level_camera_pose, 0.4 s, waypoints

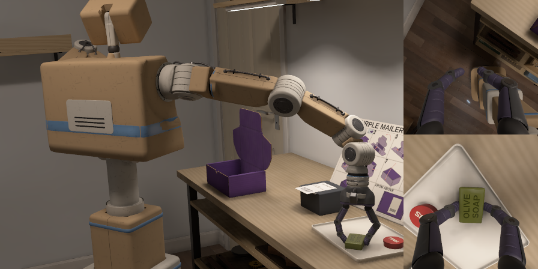R 390 596 1405, -8 98 -16, -90 0 43, 40, tips 0 -28 145, 0 29 146. L -302 443 2131, 19 94 29, 83 0 -56, 24, tips 0 21 146, 0 -20 147. Base. Camera 1458, -1 19 98, 100 6 0
R597649601492598484410500543040t500500500i500500500 L424611783519594529583500444024t500500500i500500500 B500500500

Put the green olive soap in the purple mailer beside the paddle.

R596634613488597480406496533025t500515496i500478494 Lt500499500
